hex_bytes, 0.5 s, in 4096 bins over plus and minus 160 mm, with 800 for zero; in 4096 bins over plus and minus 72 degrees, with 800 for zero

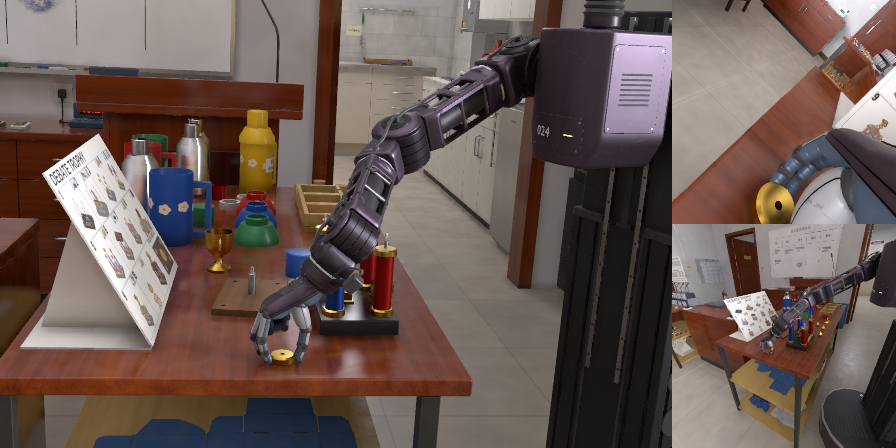R -57 473 1125, 0 100 0, -99 0 -14, 30, tips 13 16 105, 20 59 106, 6 59 105, -8 33 51, -18 33 46. Base. Camera 1245, 1 23 97, 100 -5 0

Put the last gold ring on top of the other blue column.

806800686802801794CE68008008008008008008008008008038037E07FB80E7F2800800800
